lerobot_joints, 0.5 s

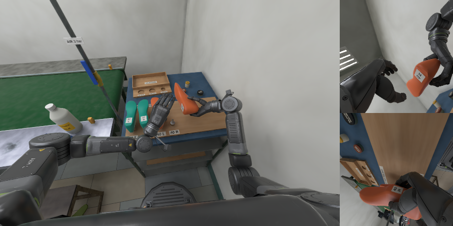R joints 18 13 4 105 57 -84 135, 521 -152 1005, 57 82 5, 5 3 -100, 41, tips 15 17 124, 21 73 126, 4 74 125, -12 73 122, -28 71 109. L joints 57 31 -100 108 -74 -62 107, 468 -42 1047, 88 -42 -22, -8 32 -94, 70, tips 15 -4 125, 21 -89 126, 4 -89 126, -12 -90 121, -28 -92 108. Torso joints 368. Base. Head -5 50. Camera 71 -7 1456, 64 -5 -77, -8 -100 0
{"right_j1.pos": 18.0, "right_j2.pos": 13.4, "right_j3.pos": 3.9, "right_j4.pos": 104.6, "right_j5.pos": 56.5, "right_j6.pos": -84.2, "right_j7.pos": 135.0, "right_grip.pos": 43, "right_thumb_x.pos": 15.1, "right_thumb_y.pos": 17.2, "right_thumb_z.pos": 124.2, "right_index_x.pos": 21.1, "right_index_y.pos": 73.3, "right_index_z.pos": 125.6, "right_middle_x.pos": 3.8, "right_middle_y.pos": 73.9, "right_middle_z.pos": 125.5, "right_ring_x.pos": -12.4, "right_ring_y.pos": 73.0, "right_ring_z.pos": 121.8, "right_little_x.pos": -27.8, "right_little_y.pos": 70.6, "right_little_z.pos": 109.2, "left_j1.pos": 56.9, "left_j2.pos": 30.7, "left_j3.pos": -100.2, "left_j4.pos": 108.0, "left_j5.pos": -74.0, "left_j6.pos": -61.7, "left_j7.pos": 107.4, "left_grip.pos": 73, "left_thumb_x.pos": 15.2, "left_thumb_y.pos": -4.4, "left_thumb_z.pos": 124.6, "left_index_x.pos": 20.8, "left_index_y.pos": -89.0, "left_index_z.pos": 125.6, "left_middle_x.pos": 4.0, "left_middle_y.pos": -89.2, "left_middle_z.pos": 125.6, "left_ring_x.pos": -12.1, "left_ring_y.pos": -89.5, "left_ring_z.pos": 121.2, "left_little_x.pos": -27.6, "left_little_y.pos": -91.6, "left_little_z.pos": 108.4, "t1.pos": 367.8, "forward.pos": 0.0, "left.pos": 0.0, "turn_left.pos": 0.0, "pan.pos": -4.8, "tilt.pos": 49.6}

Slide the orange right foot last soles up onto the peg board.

{"right_j1.pos": 17.8, "right_j2.pos": 11.8, "right_j3.pos": 7.0, "right_j4.pos": 103.7, "right_j5.pos": 62.7, "right_j6.pos": -84.8, "right_j7.pos": 135.9, "right_grip.pos": 28, "right_thumb_x.pos": 15.2, "right_thumb_y.pos": 50.1, "right_thumb_z.pos": 114.3, "right_index_x.pos": 20.1, "right_index_y.pos": 55.4, "right_index_z.pos": 120.3, "right_middle_x.pos": 4.0, "right_middle_y.pos": 64.1, "right_middle_z.pos": 122.2, "right_ring_x.pos": -12.5, "right_ring_y.pos": 66.8, "right_ring_z.pos": 120.2, "right_little_x.pos": -27.3, "right_little_y.pos": 68.2, "right_little_z.pos": 109.1, "left_j1.pos": 56.4, "left_j2.pos": 25.3, "left_j3.pos": -98.7, "left_j4.pos": 101.3, "left_j5.pos": -74.6, "left_j6.pos": -61.1, "left_j7.pos": 110.1, "left_grip.pos": 73, "left_thumb_x.pos": 15.2, "left_thumb_y.pos": -4.3, "left_thumb_z.pos": 124.6, "left_index_x.pos": 20.8, "left_index_y.pos": -89.2, "left_index_z.pos": 125.6, "left_middle_x.pos": 4.1, "left_middle_y.pos": -89.4, "left_middle_z.pos": 125.6, "left_ring_x.pos": -12.1, "left_ring_y.pos": -89.7, "left_ring_z.pos": 121.2, "left_little_x.pos": -27.6, "left_little_y.pos": -91.9, "left_little_z.pos": 108.5, "t1.pos": 367.8, "forward.pos": 0.0, "left.pos": -0.1, "turn_left.pos": 0.0, "pan.pos": -4.8, "tilt.pos": 49.6}
